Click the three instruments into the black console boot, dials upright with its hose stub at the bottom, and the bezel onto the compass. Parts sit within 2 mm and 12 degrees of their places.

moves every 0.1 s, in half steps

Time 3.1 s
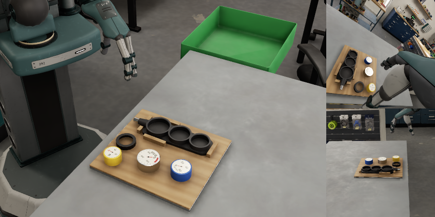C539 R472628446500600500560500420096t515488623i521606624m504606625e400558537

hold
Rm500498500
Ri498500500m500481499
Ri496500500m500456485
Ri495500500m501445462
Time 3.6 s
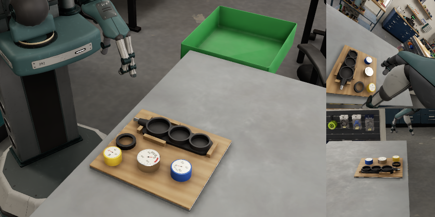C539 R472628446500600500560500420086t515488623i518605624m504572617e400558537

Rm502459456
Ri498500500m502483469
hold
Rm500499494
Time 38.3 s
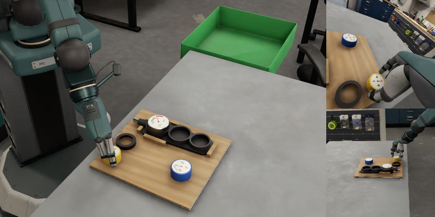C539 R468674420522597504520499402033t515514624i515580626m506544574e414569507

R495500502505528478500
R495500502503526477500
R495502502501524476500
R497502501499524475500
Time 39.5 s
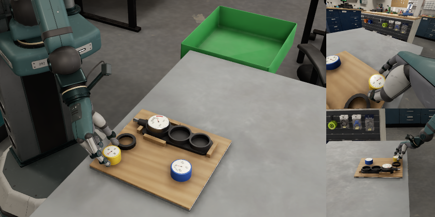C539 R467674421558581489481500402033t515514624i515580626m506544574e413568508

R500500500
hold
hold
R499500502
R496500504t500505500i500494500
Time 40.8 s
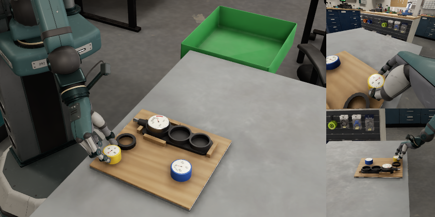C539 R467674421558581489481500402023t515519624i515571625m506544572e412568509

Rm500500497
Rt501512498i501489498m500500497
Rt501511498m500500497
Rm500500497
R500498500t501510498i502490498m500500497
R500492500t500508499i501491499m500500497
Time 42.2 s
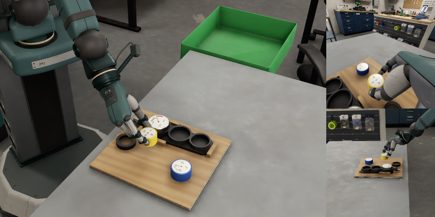C539 R491663426559580497496500400024t515519624i515571626m506545565e418568512

R601498522501484498500
R600500524501484498500m500500501
R594502523499486497500
R576504518499488497500
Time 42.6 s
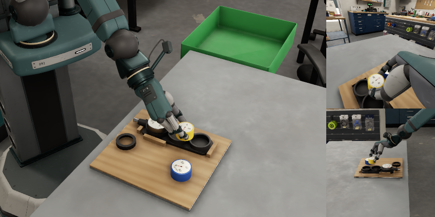C539 R512663431560580504507500400024t515519624i515571626m506545566e427572510

R554508514500492500500
R528510507
R510512503
R502508501
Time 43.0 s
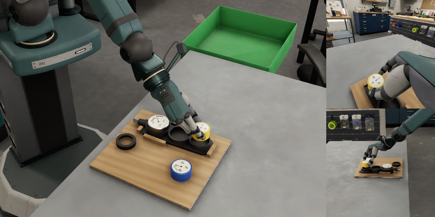C539 R519666433560580507511500401024t515519624i515571626m506545566e431575509

hold
hold
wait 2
R499504497t501510499i500491498
R498508495t502514498i501487497m500500499
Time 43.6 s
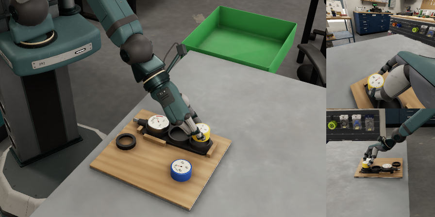C539 R519666433560580507511500401024t515519624i515571626m506545566e431576508

R500508496m500500498
R499508497t501514497i502486497
R500512500m500500498
R500516500
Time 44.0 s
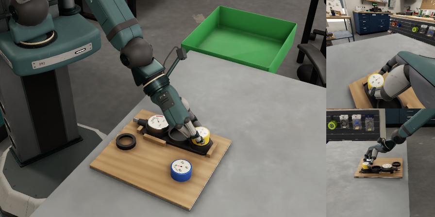C539 R519669432560580507511500401023t516520624i515571625m506545564e432577507

R500516500
R498514499
R498508499
R500502500
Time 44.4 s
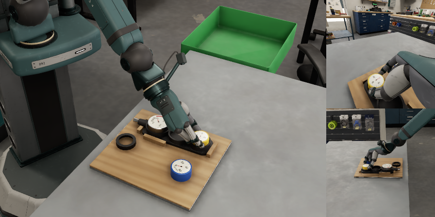C539 R519672432560580506511500401023t516520624i515571625m506545563e433578506

hold
hold
R502500501498490513500t500511498i502488497
R504498500496480525500t500510499i502490498
R505498498495478529500t499508499i501491498
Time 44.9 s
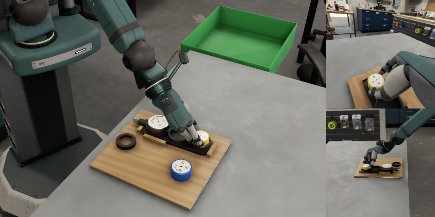C539 R519672432552585509518500402023t516519624i515571625m506545563e433578506

R505498498494476526500i501492499
R504498500494474526500t499507499
R504498500492474525500i501493499m500500501
R504500500491474522500
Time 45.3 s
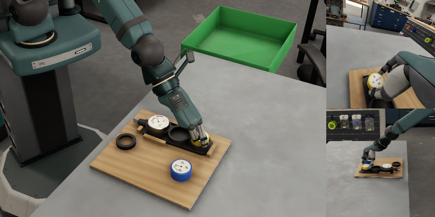C539 R520671432532594512536500407024t515519624i515571626m506545563e435580505

R504500500489472521500
R504500500489472521500t500506499i500493499m500500501
R504500502490472520500
R504500502488472519500m500500501
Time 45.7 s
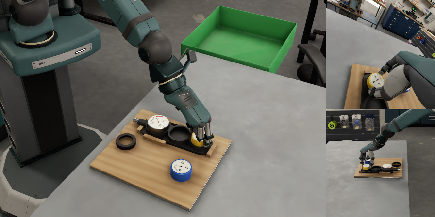C539 R520671432514599509555500417024t517519624i515571626m506545564e436581504

R504500502487470518500
R504500502486470515500
R503500504486470515500
R503502504486472515500
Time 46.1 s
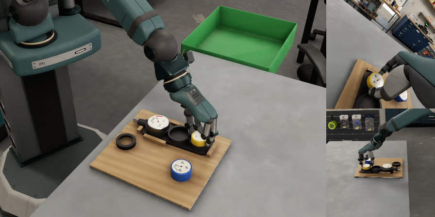C539 R520671432500600500573500431024t516519624i515571626m506545565e438582504

R503502504485472512500
R501502503483470512500
R501502503481470511500
R503500504481470511500
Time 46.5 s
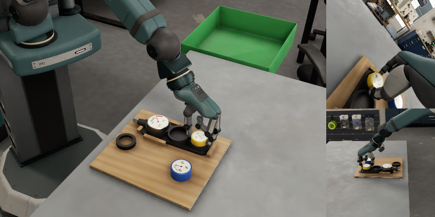C539 R520671432492599486586500449024t516519624i515571626m506545565e438582505

R500500504481472511500t498505500m500500501
R500502504479472510500
R500502504479472507500t499506499
R498502504477474506500
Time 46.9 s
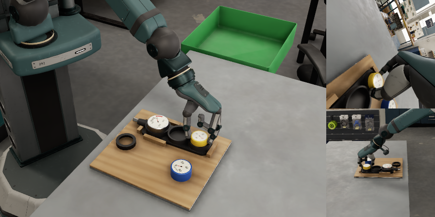C539 R520671433490595469595500469024t514519625i515571626m506545566e438581507

R498502504477474506500
R500504504475474505500
R499504506473476504500
R497506505473476504500
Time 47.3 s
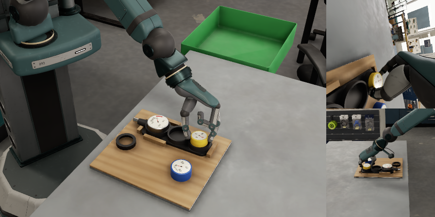C539 R520671433494586450599499488024t516519624i514571626m506545566e436579509

R500506504471478503500
R499504506470480501500
R497504505469480500500
R496504503469482500500
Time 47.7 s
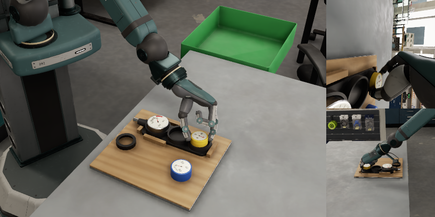C539 R520672433503573432600500504024t514519624i515571626m506545566e436577510

R498506504470484498500
R499504502481490497500
hold
R500500500500500500500
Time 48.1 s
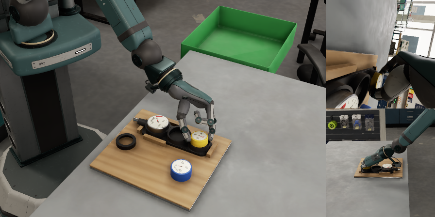C539 R520672433509562422599500511024t514519624i515571626m506545566e436577510

hold
Rt501504500i501495499
Rt500501500i500498500
Rt500499500i500501500
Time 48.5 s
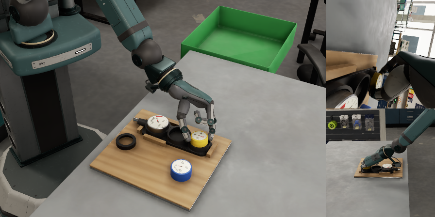C539 R520672433509563422599500511025t514518624i515571626m506545566e436577510

Rt500497500i500504500
Rt500495500i500505500
Ri500507500m500499504
Rt501500500i500504500m500499505
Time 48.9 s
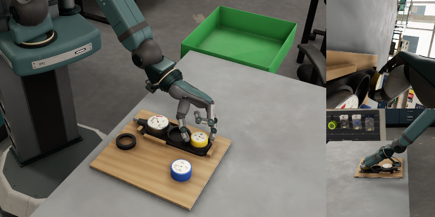C539 R520672433509563422599500511031t514514624i515577626m506544567e436577510

Rt501502500m500500506
R500498500i501499499m500500504
R500482500m500500503
R500466500502500501500t500506500i500493500m500500502
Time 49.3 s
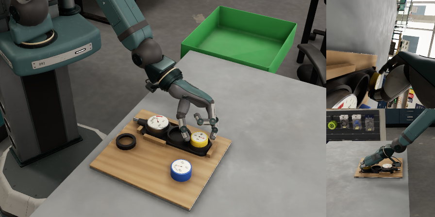C539 R520670433509563422599500511030t515516624i515577625m506544573e435577511

R499472497513506500500t501512500i500489500
R502486496526514502500i500488500
R503496495532518503500t500511500
R501498494531520500500t500503500i500495500
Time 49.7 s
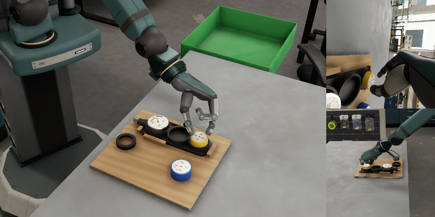C539 R520667433502574433600500503012t516527624i515565625m506544574e434576511

R500498496530520499500t500503500i500496500
R502496496530522499500t500501500i500498500
R503496495529524497500t500506499i500495499m500500499
R501498494527524496500t500501500i500498500m500499500
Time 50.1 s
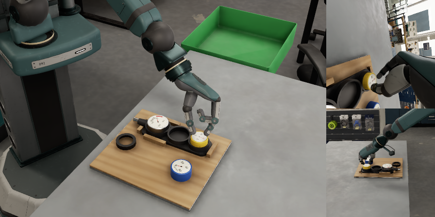C539 R520667433493587452599500486007t515531624i515561625m506544574e435577509

R500498496525526495500t500505499i501494499m500500499
R500498496523526494500t500499500i500502500m500500501
R500498496523526494500
R500500496522528491500
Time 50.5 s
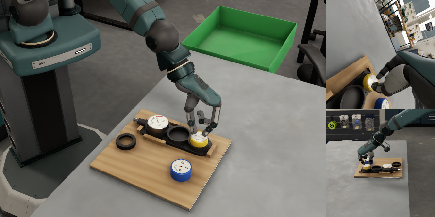C539 R520667433490595471594500467004t515532624i516560625m506544574e437579507

R498498495521530490500
R498498495521528490500
R498500495519528489500
R497500496517530488500
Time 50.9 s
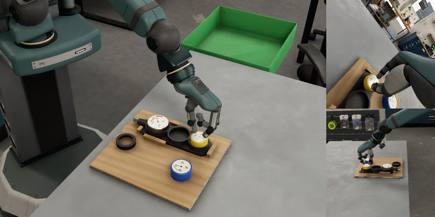C539 R520667432493599488585500447006t515532624i516562625m506544575e437581506

R496500496518530487500
R497500496515528488500
R498500499508516493500
R498500499
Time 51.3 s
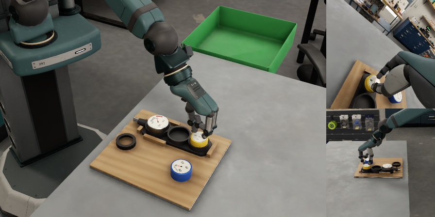C539 R520667432500600500573500432006t515532624i516562625m506544575e436581505

hold
R500500500500500500500
R500500500
R500504500
R500510500
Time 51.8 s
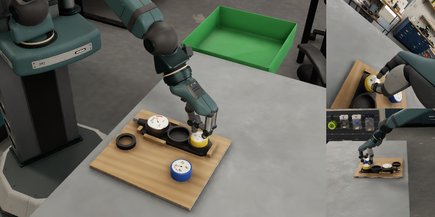C539 R519667432500600500573500432006t515532624i516562625m506544575e436581505

R500514500
R500514500
R500520500t500502500i500499500m500500499
R500526500t500506499i500495499m500500497
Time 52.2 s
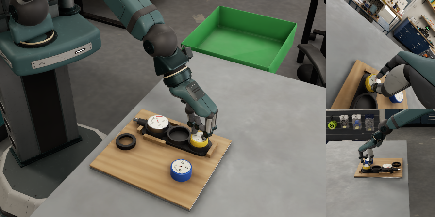C539 R520668432501600499573499432006t515531624i516561625m506544574e437581505

R498532499t501510498i501492498
R498536499t501511497m500500497
R497538501i501492498m500500497
Rm500500497
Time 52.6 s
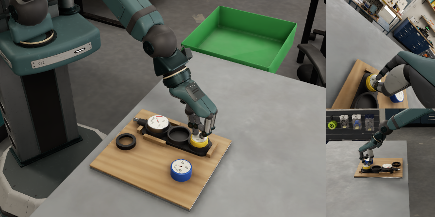C539 R519669432501600499573499432000t515537622i517554623m507544570e437581505

Rm500500497
Rm500500497
Rt501504500i500501500m500500497
R502536496t501502501i500502501m500500497
